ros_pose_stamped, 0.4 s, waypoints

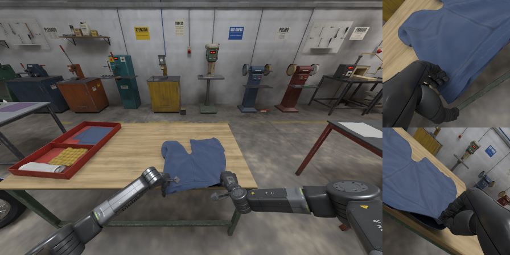R 527 -183 845, 41 0 -91, 91 5 41, 0, tips 10 50 122, 22 48 125, 2 54 128, -13 47 122, -28 49 109. L 501 137 821, -13 -1 -99, -99 9 13, 57, tips 15 -11 124, 21 -83 126, 4 -83 126, -12 -83 122, -28 -86 109. Base. Camera 82 -1 1497, 84 -1 -54, -1 -100 0
right_pose: {position: {x: 0.5268, y: -0.1827, z: 0.8452}, orientation: {x: 0.674, y: 0.709, z: 0.144, w: 0.151}}
right_gripper: {position: 0.0000}
right_thumb: {thumb_x: 0.0105, thumb_y: 0.0497, thumb_z: 0.1219}
right_index: {index_x: 0.0220, index_y: 0.0477, index_z: 0.1248}
right_middle: {middle_x: 0.0019, middle_y: 0.0544, middle_z: 0.1283}
right_ring: {ring_x: -0.0129, ring_y: 0.0472, ring_z: 0.1216}
right_little: {little_x: -0.0276, little_y: 0.0489, little_z: 0.1094}
left_pose: {position: {x: 0.5005, y: 0.1370, z: 0.8213}, orientation: {x: 0.675, y: -0.735, z: -0.042, w: 0.050}}
left_gripper: {position: 0.0573}
left_thumb: {thumb_x: 0.0148, thumb_y: -0.0107, thumb_z: 0.1244}
left_index: {index_x: 0.0212, index_y: -0.0829, index_z: 0.1259}
left_middle: {middle_x: 0.0041, middle_y: -0.0832, middle_z: 0.1256}
left_ring: {ring_x: -0.0124, ring_y: -0.0831, ring_z: 0.1217}
left_little: {little_x: -0.0275, little_y: -0.0858, little_z: 0.1092}
base: {forward: 0.0000, left: 0.0000, turn_left: 0.000}

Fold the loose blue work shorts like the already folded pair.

right_pose: {position: {x: 0.5254, y: -0.1819, z: 0.8456}, orientation: {x: 0.674, y: 0.709, z: 0.144, w: 0.150}}
right_thumb: {thumb_x: 0.0209, thumb_y: 0.0840, thumb_z: 0.0998}
right_index: {index_x: 0.0182, index_y: 0.0252, index_z: 0.1129}
right_middle: {middle_x: 0.0052, middle_y: 0.0355, middle_z: 0.1182}
right_ring: {ring_x: -0.0128, ring_y: 0.0480, ring_z: 0.1217}
left_pose: {position: {x: 0.4990, y: 0.1369, z: 0.8203}, orientation: {x: 0.674, y: -0.735, z: -0.045, w: 0.052}}
left_gripper: {position: 0.0565}
left_thumb: {thumb_x: 0.0148, thumb_y: -0.0108, thumb_z: 0.1244}
left_index: {index_x: 0.0212, index_y: -0.0819, index_z: 0.1249}
left_middle: {middle_x: 0.0041, middle_y: -0.0821, middle_z: 0.1246}
left_little: {little_x: -0.0274, little_y: -0.0859, little_z: 0.1091}
